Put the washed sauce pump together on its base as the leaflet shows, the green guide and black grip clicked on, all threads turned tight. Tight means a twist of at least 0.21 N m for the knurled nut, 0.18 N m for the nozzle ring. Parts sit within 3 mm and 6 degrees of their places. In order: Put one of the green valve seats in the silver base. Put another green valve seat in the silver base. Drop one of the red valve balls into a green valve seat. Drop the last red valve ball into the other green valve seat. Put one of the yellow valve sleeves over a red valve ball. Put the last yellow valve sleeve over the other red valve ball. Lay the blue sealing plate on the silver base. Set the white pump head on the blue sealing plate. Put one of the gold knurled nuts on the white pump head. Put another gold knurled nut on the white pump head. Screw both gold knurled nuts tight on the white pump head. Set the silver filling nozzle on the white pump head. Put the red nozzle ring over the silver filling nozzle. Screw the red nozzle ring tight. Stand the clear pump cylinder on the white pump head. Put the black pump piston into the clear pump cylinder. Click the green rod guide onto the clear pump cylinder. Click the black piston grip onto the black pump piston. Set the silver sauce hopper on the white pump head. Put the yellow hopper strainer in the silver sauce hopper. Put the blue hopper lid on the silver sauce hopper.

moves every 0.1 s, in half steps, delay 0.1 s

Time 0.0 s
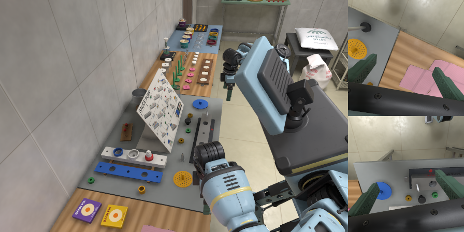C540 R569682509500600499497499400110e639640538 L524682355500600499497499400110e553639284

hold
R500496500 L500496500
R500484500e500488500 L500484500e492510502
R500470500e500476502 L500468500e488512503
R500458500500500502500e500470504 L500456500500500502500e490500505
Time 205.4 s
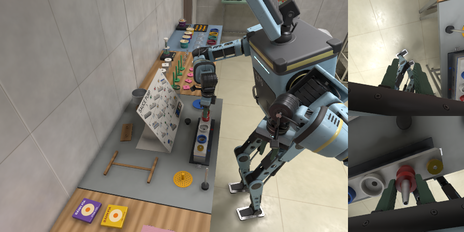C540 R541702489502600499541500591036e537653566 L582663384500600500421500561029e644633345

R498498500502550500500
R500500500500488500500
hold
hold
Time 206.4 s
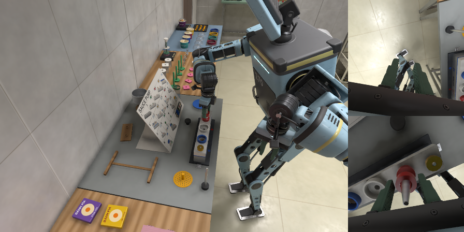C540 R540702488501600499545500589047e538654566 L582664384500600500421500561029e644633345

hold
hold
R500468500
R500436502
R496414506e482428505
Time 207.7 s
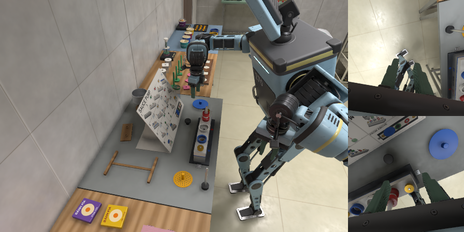C540 R525687519502600499544500590062e544641594 L582664384500600500421500561029e644633345

R450522595502502502500
R450522593e540492556
R452522591
R452520593
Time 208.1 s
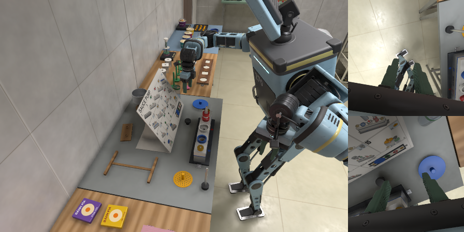C540 R514692539501600500545500589062e553640606 L582663384500600500421500561029e644633345

R452522593
R452520591
R455520585
R464516570
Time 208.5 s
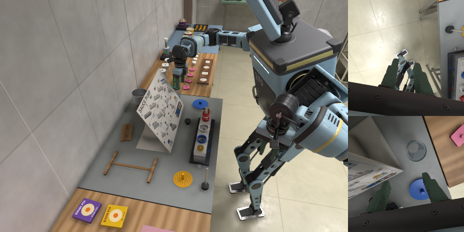C540 R504697559501600500545500589062e559640612 L582664384500600500421500561029e644633345

R473512552
R486506527
hold
R500500500
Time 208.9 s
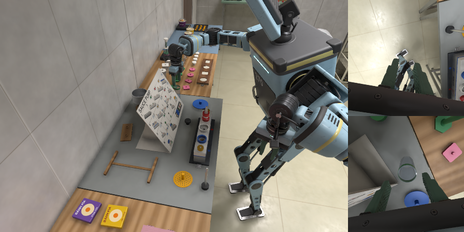C540 R500698566500600500545500589062e560640614 L582663384500600500421500561029e644633345

hold
R500504500
R502520502
R504540502
R502556502
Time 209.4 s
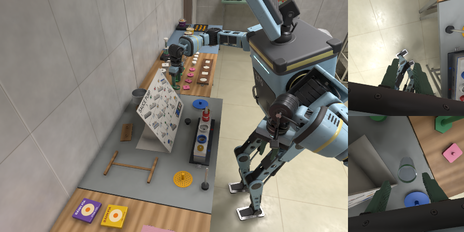C540 R500700566500600500545500589062e561641614 L582663384500600500421500561029e644633345

R500560500500500502500
R500550500e500512496
R500536500e500506498
R500518500
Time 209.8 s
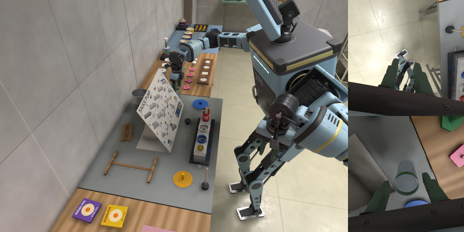C540 R501712567500600500545500589062e561645613 L581663384500600500421500561029e644633345

hold
hold
R500500500500500500477
hold
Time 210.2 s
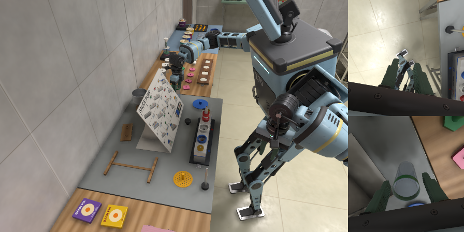C540 R501714567499600500545500589062e561645613 L582663384500600500421500561029e644633345

hold
hold
hold
hold
R500468500500500500495
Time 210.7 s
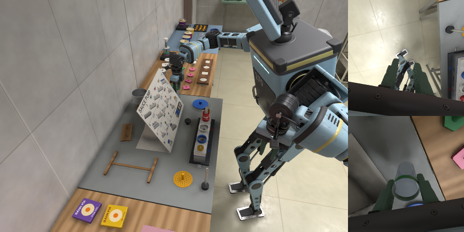C540 R501714567499600500545500589043e561645613 L582664384500600500421500561029e644633345

R500436500500498500500
R500408500500494500500
R502400500500490498500
R502392498500490500500
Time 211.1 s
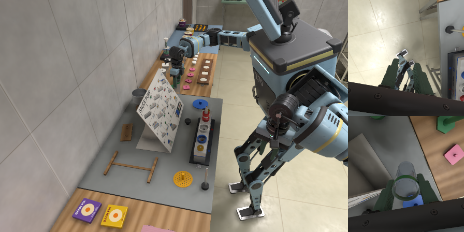C540 R501700567499600500543500590043e561641614 L582663384500600500421500561029e644633345

R503394492500490500500
R509400477500490500500
R515408459500488498500e481464485
R524428438500488498500
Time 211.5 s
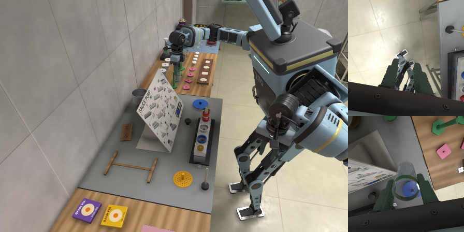C540 R502677563499600500535501594043e560634614 L582664384500600500421500561029e644633345

R529448420500490500500
R532474408500490500500
R534488400500490500500
R534496400500488500500
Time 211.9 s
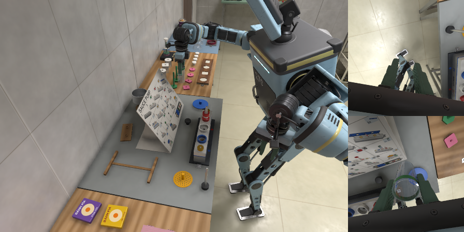C540 R509668543500600500527500596043e551630605 L582664384500600500421500561029e644632345

R534498400500488500500e459484446
R536500400500490500500e460474442
R536500398500490500500e460482434
R534498400498490500500e461492428
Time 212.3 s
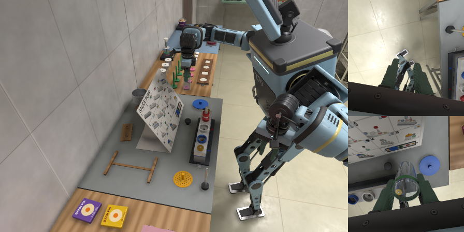C540 R517667521499600500519500598043e542626592 L582663384500600500421500561029e644633345

R536502400498490498500e463498420
R536500400500488500500e467496418
R536498400500488500500e473494414
R534500400500490500500
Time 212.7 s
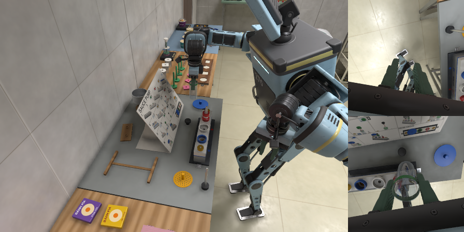C540 R524667502500600500512500599043e537626579 L581663384500600500421500561029e644633345

R534502400498490500500
R536514402498490500500
R534524406500490500500
R527544418500490500500
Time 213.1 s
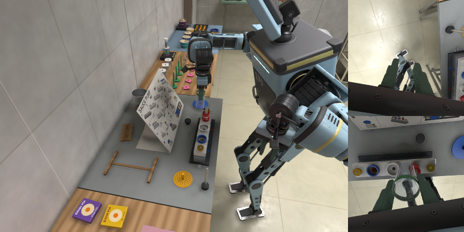C540 R532670478500600500503500600043e532626554 L582664384500600500421500561029e644633345

R522562437498490500500
R514564463498492500500
R505552484500494500500
R500530496
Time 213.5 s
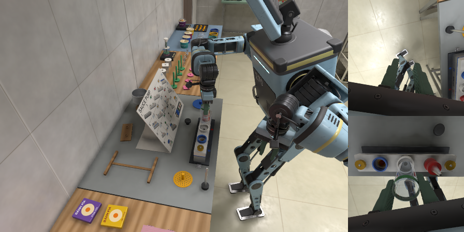C540 R535681469500600500498500600043e533631546 L581664384500600500421500561029e644633345

R500512500500498500500
R500500500
hold
R500502500
R500516500
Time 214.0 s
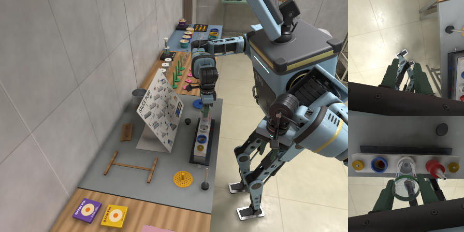C540 R535684468500600500496500600043e533633546 L582663384500600500421500561029e644633345

R498532500
R498532500
R500524500
R500512500
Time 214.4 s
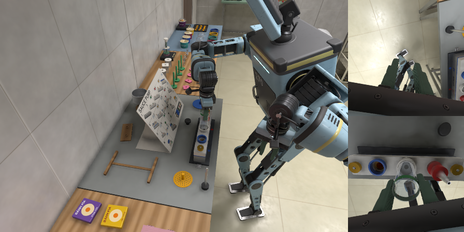C540 R535689468500600500496500600043e533636546 L582664384500600500421500561029e644633345

hold
hold
R500506500
R500512500
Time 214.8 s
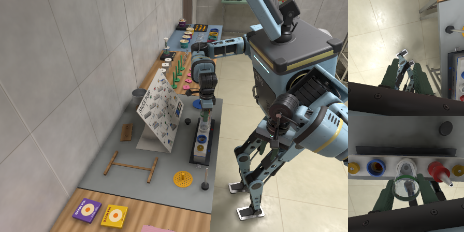C540 R535691469500600500496500600043e533637546 L582663384500600500421500561029e644633345

R500514500
R500510500
R500506500
hold
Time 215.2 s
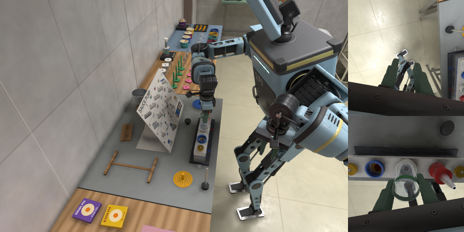C540 R535693469500600500496500600043e533638546 L582664384500600500421500561029e644633345

hold
R500500500500500500511
hold
hold
hold
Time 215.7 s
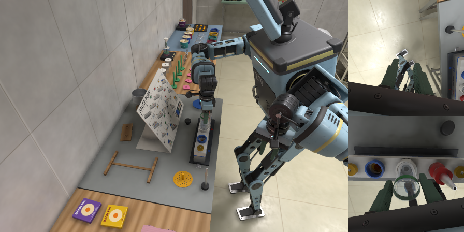C540 R535693469500600500496500600054e533638546 L582664384500600500421500561029e644633345

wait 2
R500472500 L472512506500500500503
R500442504 L443526512500498500500
R504430526 L421536515
R509436556 L411540516500498500500
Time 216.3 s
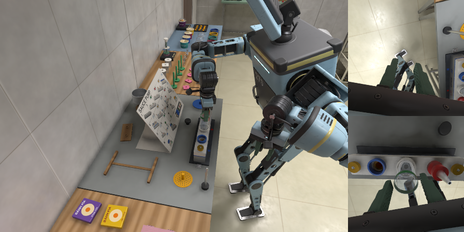C540 R536685469500600500496500600054e533633548 L574667385500600500420501561032e635627344

R515450581 L407540518500496502500
R518468595 L405542520
R520480601500500500500 L405542520500498502500
R520484601 L407542518500498500500e405474522
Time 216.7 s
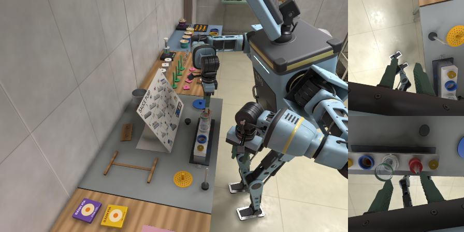C540 R539676487500600500496500600054e533630566 L554676389500600500419501559032e615620345

R520486603e524488601 L409542518500496500500e409476526
R518488601 L413538515
R520486601 L429530514500498502500
R520488603 L448522509
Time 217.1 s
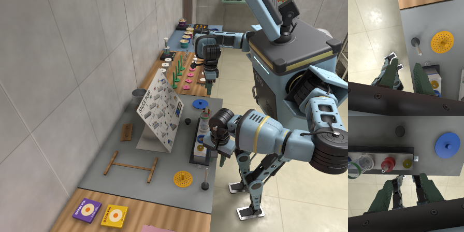C540 R543673509500600499496501600054e540628588 L535685393501600500418501558032e597617351

R520488603502500500500 L472512504
R522488603
R522486601
R520486601
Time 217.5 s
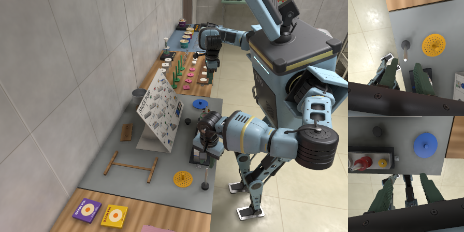C540 R548670531500600499496501600054e555628610 L530687393501600500418501557032e594617353

R520488601e602488588
R520488601
R520486601
R520486601
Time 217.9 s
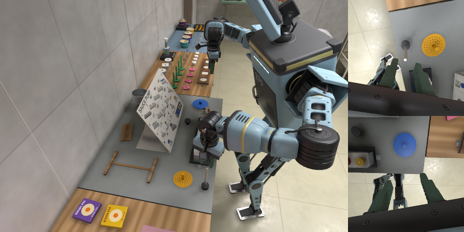C540 R551667550500600499496501600054e572626623 L530687393500600500418500557032e594617353

R522486601
R520486599
R518488591502500498500
R517490577
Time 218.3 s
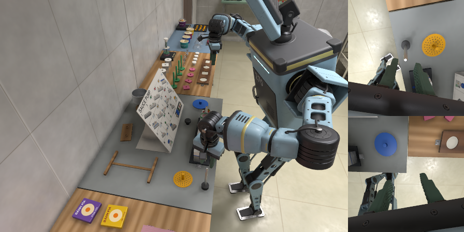C540 R556664574500600499496501600054e604625635 L530687393500600500418500557032e594617353

R509494546 L500500500
hold
hold
hold
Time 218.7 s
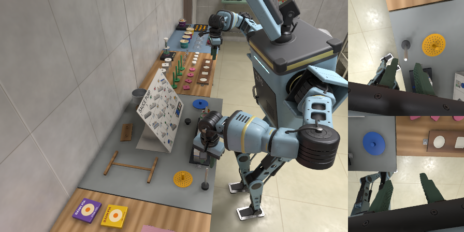C540 R558663582500600499496501600054e611625636 L530687394500600500418500557032e594617353

hold
R502500500
hold
L500498500
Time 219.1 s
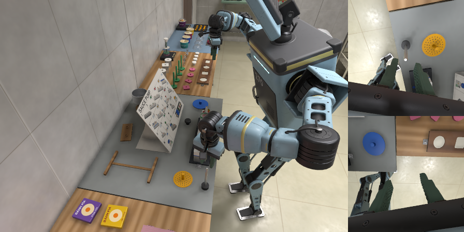C540 R558663582500600500496500600054e611625636 L530687393500600500418500557032e594617353

hold
hold
hold
L504522502
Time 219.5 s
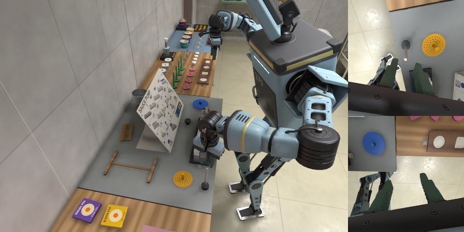C540 R558663582500600500496500600054e611625636 L530687393500600500418500557032e594617353

L504544504
L504558504
L500560502
L500552500
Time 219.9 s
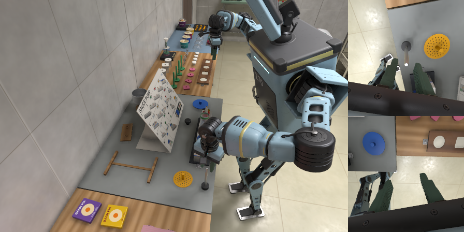C540 R558663582500600500496500600054e611625636 L531698394501600500418501557032e593621353

L500536500e494506502
L500518500
hold
hold
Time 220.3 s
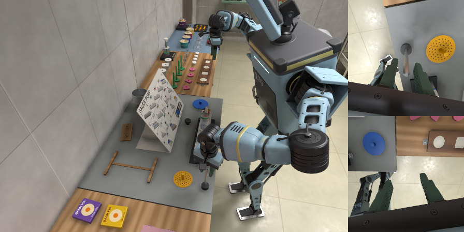C540 R558663582500600500496500600054e611625636 L531703394500600500418500557032e592622353

L500500500500500500468
hold
hold
hold
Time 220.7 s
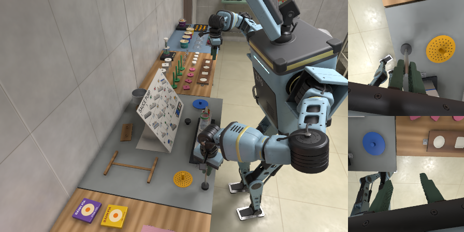C540 R558663582500600500496500600054e611625636 L531703394500600500418500557010e591622353

hold
hold
L500470500
L500436500
L500410500
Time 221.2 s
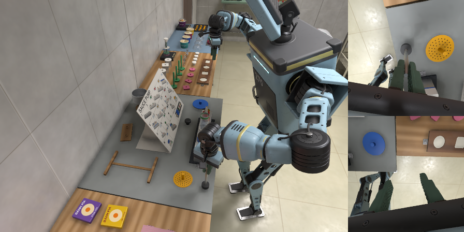C540 R558663582500600500496500600054e611625636 L531696394500600500418500557009e593620353

L502398500e516462497
L500394502500500500500
L500394504
L501398516
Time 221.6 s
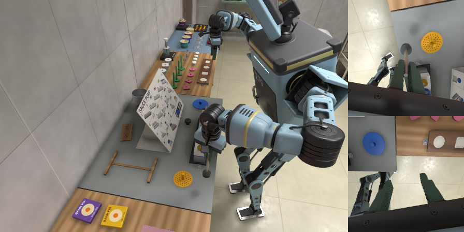C540 R558663582500600500496500600054e611625636 L531677394500600500418500557009e595614352

L502400532
L503416556e479456519
L505434576e470456530
L508460592e458462537
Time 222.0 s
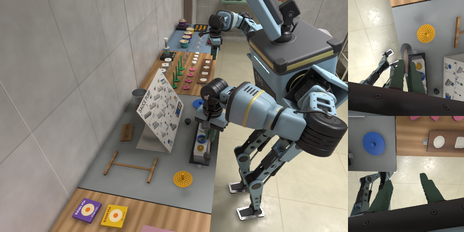C540 R558663582500600500496500600054e611625636 L532657403500600500418500557009e594607355

L508482602e450472541
L507490606e451474543
L507500606e447474551
L509500608e445476558
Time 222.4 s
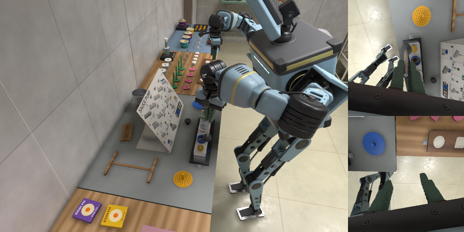C540 R558663582500600500496500600054e611625636 L533653425500600499418500557009e584600364

L507498608e448476561
L509500606e448474571
L507500606e452476573
L508500604e453486575
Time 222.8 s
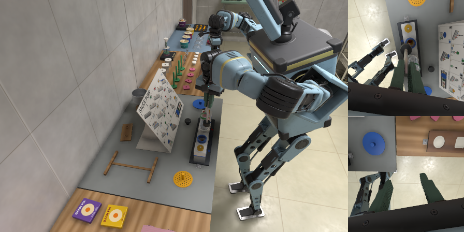C540 R558663582500600500496500600054e611625636 L535653448500600499418501557009e572594377

L508500596e460488573
L505498578e472486564
L503500556
L502498530
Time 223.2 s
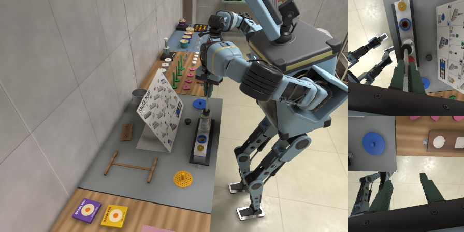C540 R558663582500600500496500600054e611625636 L536654467500600499418501557009e563591393

hold
hold
hold
hold
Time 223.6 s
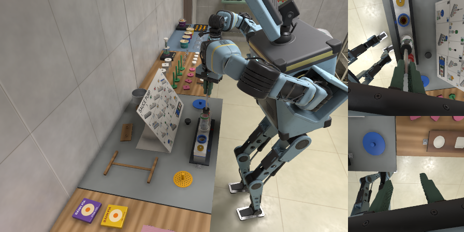C540 R558663582500600500496500600054e611625635 L536654469500600500418500557009e562591396

hold
L496516500
L492530499500500498500
L494532498
L496522500
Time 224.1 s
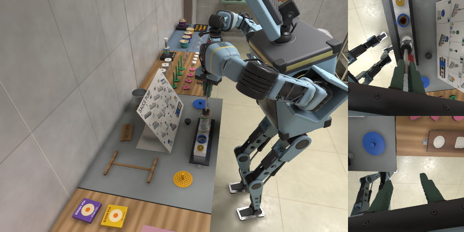C540 R558663582500600500496500600054e611625636 L535658469501600499418501557009e561593396

L500512502
hold
L500500500
hold
